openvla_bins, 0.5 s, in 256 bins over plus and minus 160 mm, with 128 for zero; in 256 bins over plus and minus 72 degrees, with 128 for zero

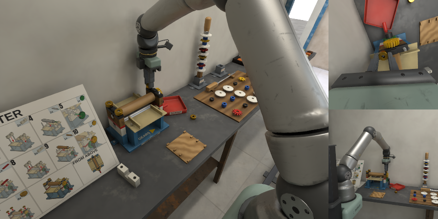R -63 -110 769, -2 78 62, 54 53 -65, 25. Base. Camera 569, 2 -78 -62

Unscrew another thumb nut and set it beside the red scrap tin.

128 128 128 131 47 64 0 128 128 128
